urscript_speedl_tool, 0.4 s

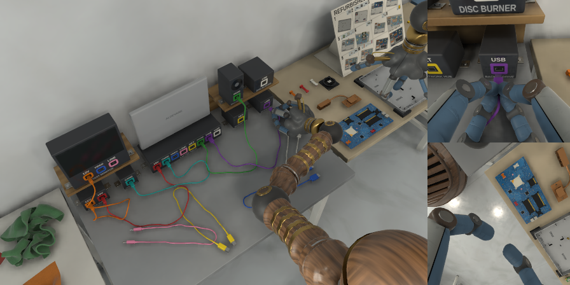R 535 886 853, 0 100 0, 72 0 70, 26, tips 0 -22 163, 146 0 157, 0 23 162, -145 0 159. L 204 1145 1012, -55 41 72, 42 -61 67, 4, tips 0 11 178, 11 0 178, 1 -13 179, -13 2 179. Base. Camera 1184, -4 80 60, 100 5 0

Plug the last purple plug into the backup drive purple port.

speedl(in_tool([-0.001, -0.002, 0.000, 0.00, 0.00, 0.00]), a=5) # right
rq_move(221) # right
set_thumb([0.000, 0.000, 0.000]) # right
set_index([0.000, 0.000, 0.000]) # right
set_middle([0.000, 0.000, 0.000]) # right
set_ring([0.000, 0.000, 0.000]) # right
speedl(in_tool([0.003, -0.001, 0.001, 0.00, 0.00, 0.00]), a=5) # left
rq_move(250) # left
set_thumb([0.000, 0.000, 0.000]) # left
set_index([0.000, 0.000, 0.000]) # left
set_middle([-0.002, 0.001, 0.000]) # left
set_ring([0.003, -0.003, -0.002]) # left
set_base([0.000, 0.000, 0.000])
